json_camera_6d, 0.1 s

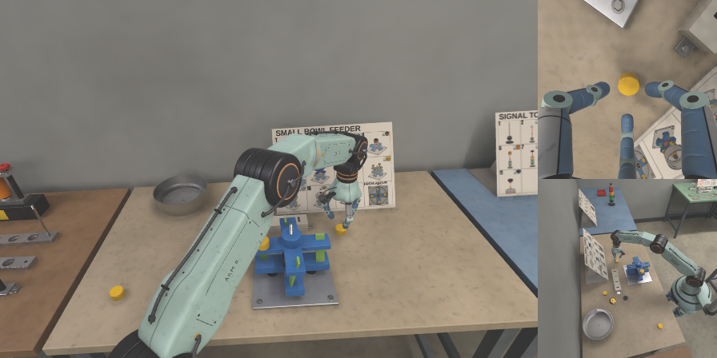R 232 122 998, 5 83 55, -7 -55 83, 51, tips 0 -33 146, 29 17 146, -29 16 147. Base. Camera 718, -5 -84 -54
{"arm": {"position": [0.232, 0.122, 0.998], "rotation": [-0.996, 0.080, -0.032, -0.071, -0.546, 0.835], "gripper": 0.051, "thumb": [0.000, -0.033, 0.146], "index": [0.029, 0.017, 0.146], "middle": [-0.029, 0.016, 0.147]}, "base": [0.000, 0.000, 0.000]}

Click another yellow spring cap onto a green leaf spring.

{"arm": {"position": [0.231, 0.124, 0.999], "rotation": [-0.996, 0.083, -0.030, -0.071, -0.548, 0.834], "gripper": 0.051, "thumb": [0.000, -0.034, 0.146], "index": [0.029, 0.017, 0.146], "middle": [-0.029, 0.016, 0.147]}, "base": [0.000, 0.000, 0.000]}
